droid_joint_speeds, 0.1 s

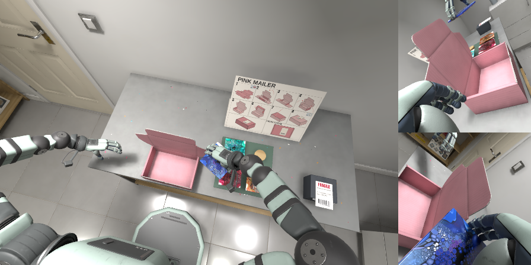R joints 144 38 9 116 -3 -19 -79, 461 -194 1063, 1 3 -100, 48 88 3, 81, tips 15 -20 98, 18 96 100, 3 96 102, -10 96 99. L joints 131 58 -1 106 -12 -33 -93, 403 277 966, -12 -28 -95, -52 84 -18, 78, tips 12 6 105, 17 -84 105, 4 -85 106, -11 -85 102. Torso joints 832. Base. Camera 253 -172 1819, 38 9 -92, 24 -97 0

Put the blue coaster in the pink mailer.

[-0.19, -0.19, 0.11, 0.04, -0.16, -0.21, -0.41, 0.00, 0.000, 0.000, 0.000, 0.000, 0.000, 0.000, 0.000, 0.000, 0.000, 0.000, 0.000, 0.000, 0.00, 0.00, 0.00, 0.00, 0.00, 0.00, 0.00, 0.03, 0.000, 0.000, 0.000, 0.000, 0.000, 0.000, 0.000, 0.000, 0.000, 0.000, 0.000, 0.000, 0.000, 0.000, 0.000, 0.00]
